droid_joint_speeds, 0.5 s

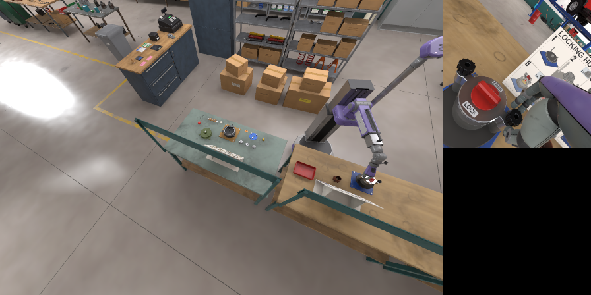R joints -4 88 87 -8 -53 13, 726 39 142, -1 -1 -100, 99 -11 -1, 31, tips 15 25 122, 24 71 123, 7 70 123, -8 30 75, -18 32 66. Torso joints 711. Base. Camera 1361 -1116 1626, -45 -16 -88, -17 98 -9

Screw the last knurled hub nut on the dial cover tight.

[0.30, 0.01, 0.135, 1.31, -0.76, -2.62, 0.67, 0.000, 0.000, 0.000, 0.000, 0.000, 0.000, 0.000, 0.000, 0.000, -0.002, 0.003, 0.004, 0.000, 0.000, 0.007, 0.000, 0.000, 0.000, 0.000]
